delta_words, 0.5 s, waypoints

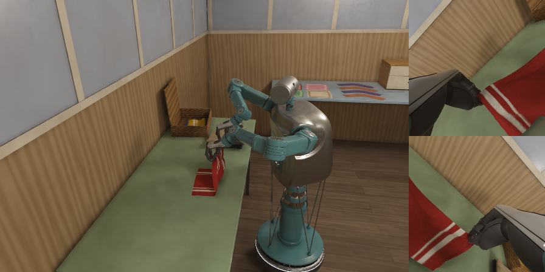R 74 819 1673, -18 98 4, -96 -19 23, 0, tips 16 39 124, 21 50 125, 4 46 125. L 15 819 1432, -18 98 5, 96 18 -23, 0, tips 13 -45 124, 22 -48 125, 7 -50 125. Base. Camera 1040, -1 43 90, 100 3 0

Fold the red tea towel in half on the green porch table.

R right 30 down 32 near 10 tipnear 1 tipright 4t505537480i497476486m502487492 L right 31 down 32 near 10 tipnear 1 tipright 4t507464479i496525486m498513493 B500500500
